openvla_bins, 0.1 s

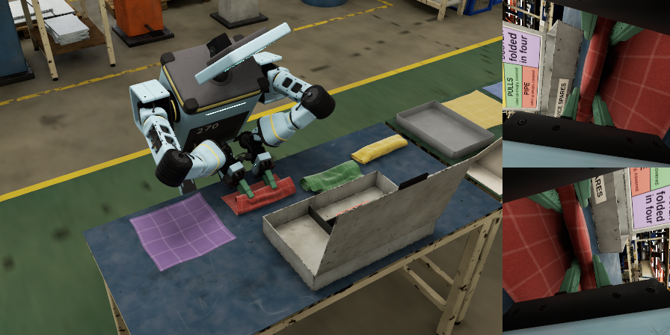R -7 106 1896, 54 79 -28, 23 -47 -85, 24. L 78 75 1937, 38 85 -37, -22 47 85, 24. Base. Camera 1272, -1 -80 -61

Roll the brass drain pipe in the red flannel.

127 128 130 136 125 131 35 127 128 130 135 125 131 36 128 128 128
